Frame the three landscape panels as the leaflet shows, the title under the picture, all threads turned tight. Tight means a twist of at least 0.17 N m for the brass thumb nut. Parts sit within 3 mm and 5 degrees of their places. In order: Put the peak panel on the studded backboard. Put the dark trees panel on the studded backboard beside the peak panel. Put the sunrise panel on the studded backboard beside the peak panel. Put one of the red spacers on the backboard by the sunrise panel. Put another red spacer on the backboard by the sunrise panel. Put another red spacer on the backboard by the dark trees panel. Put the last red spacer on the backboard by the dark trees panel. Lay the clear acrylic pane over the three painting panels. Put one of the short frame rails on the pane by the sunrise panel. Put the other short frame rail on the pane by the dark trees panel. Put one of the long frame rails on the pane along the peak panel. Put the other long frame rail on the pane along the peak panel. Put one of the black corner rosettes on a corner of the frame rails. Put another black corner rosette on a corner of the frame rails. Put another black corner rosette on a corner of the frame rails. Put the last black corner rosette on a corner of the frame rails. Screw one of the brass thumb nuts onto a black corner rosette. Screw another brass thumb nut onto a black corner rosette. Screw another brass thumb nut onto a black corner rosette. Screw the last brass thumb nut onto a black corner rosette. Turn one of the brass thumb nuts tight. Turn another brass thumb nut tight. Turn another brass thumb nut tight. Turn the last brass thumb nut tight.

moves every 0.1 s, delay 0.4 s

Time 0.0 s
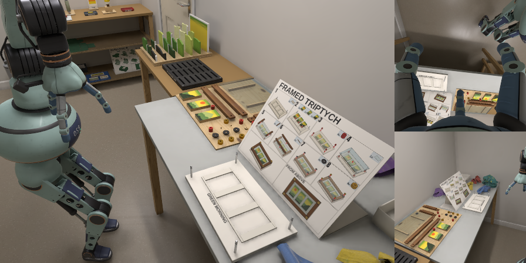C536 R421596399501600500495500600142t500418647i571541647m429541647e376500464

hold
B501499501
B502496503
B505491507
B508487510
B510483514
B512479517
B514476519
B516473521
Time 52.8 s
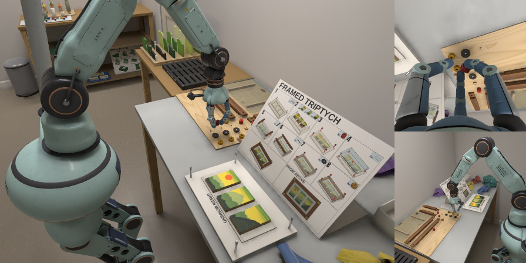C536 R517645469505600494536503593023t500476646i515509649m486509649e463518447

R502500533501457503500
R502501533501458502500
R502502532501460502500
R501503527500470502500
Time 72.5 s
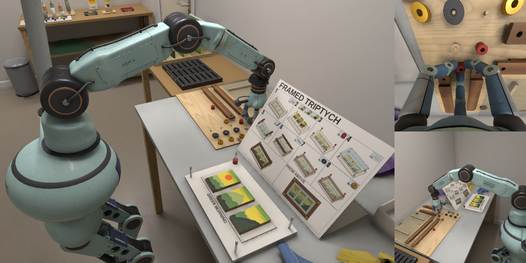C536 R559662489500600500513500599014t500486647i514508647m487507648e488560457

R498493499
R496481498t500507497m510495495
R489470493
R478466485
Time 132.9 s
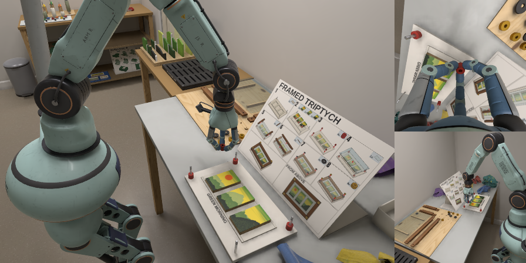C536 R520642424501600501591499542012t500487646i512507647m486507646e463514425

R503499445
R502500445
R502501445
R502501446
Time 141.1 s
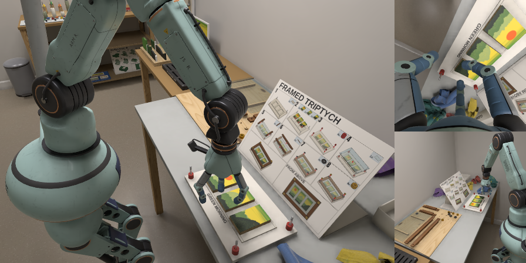C536 R514638376501600499590499544059t500446646i511506647m460523648e461513405

R486498549m496502500
R486499550500499500500
R487499550500498500500
R486500550
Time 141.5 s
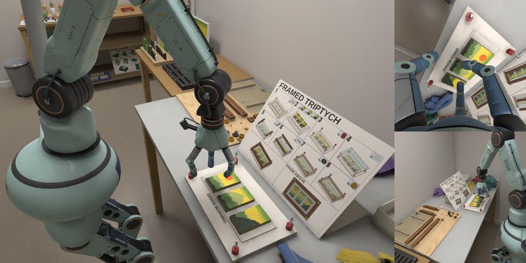C536 R508636398500600500589500546062t500446646i511506647m457525647e455508416

R486501549
R487501549501499500500
R488501546
R489502540501499501500
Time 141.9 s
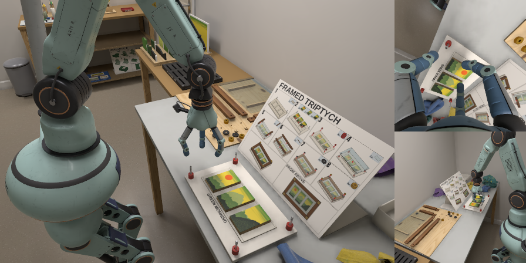C536 R502636420501600499588500547064t500446646i511506647m453527647e449505425

R492503530
R495503519
R498502510
hold
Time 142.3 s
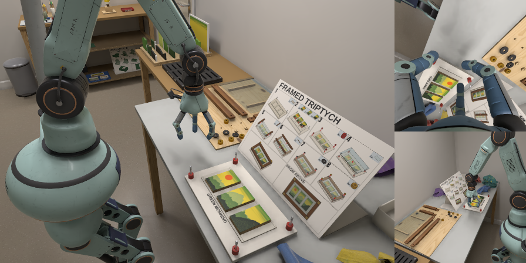C536 R496636441501600499588499548064t500446646i511506647m453527647e445504431

hold
hold
R501500501501500499500
R506501509503501498500
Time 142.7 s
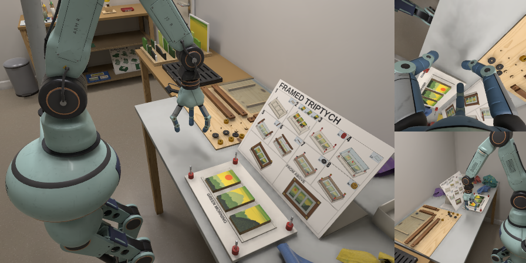C536 R494637450500600500587500549064t500446646i511506647m453527647e445504435

R515502522505504497500
R526504538509507494500
R537504553513510491500
R545503565516514490500
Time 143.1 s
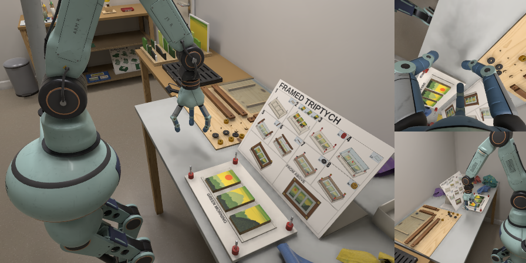C536 R494637450501600500587499549064t500446646i511506647m453527647e445504434

R551502574518517489500
R553501580519519487500
R551500581520521487500
R548499581520524488500
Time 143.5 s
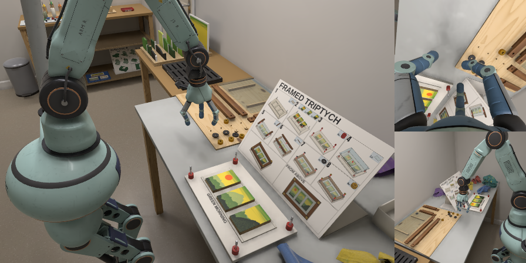C536 R505638466510599512591486539064t500446646i511506647m453527647e450508439

R541499575518525491500
R534500570517525492500
R525502561515524494500
R516505552513523497500
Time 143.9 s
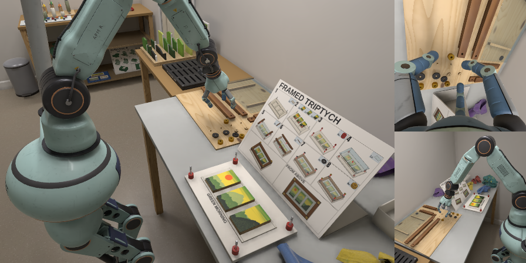C536 R528639500533589532593464505064t500446646i511506647m453527647e460518450

R508508542510521499500
R502509532507517500500
R499509522505513500500
R498507514504509500500
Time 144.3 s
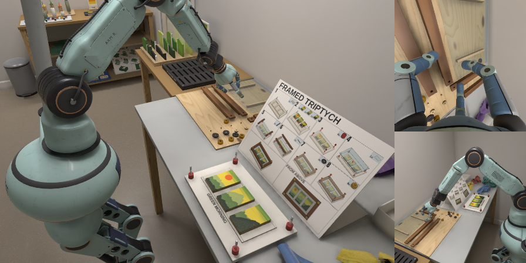C536 R543640529554576536583458462064t500446646i511506647m453527647e465531466

R498503507
hold
R500500500
hold
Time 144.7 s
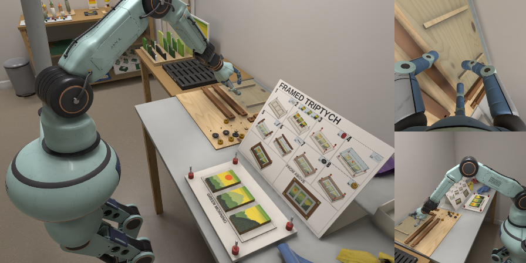C536 R545644543563572528569464437064t500446646i511505647m453527647e464541477

hold
R501511501500501500500
R501521501
R501522501
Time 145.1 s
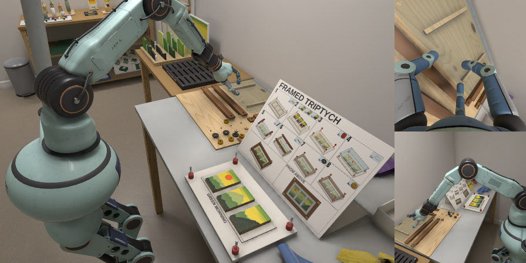C536 R545645545564572528567465434064t500446646i511505647m453527647e464542478

R501516500
R503512501
R506508502500500499500
R508506503502500494500
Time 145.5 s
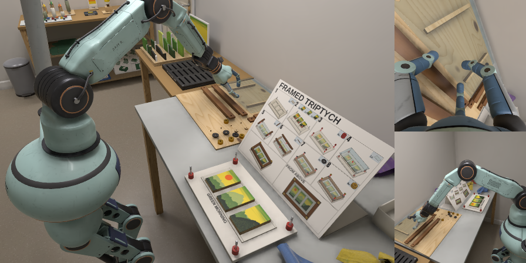C536 R545650545564572527567465434064t500446646i511505647m453527647e465545480

R510505504504500490500
R511504505504500491500
R511502506503500495500
R512503505t500499501
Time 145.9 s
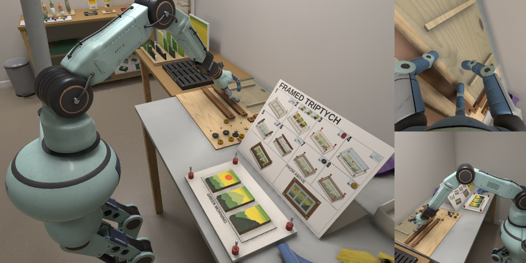C536 R546655546565571527566465434064t500446646i511505647m454528647e467550481

R512503505501500499500
R511503505
R509502504t500501500
R506501503t500502499
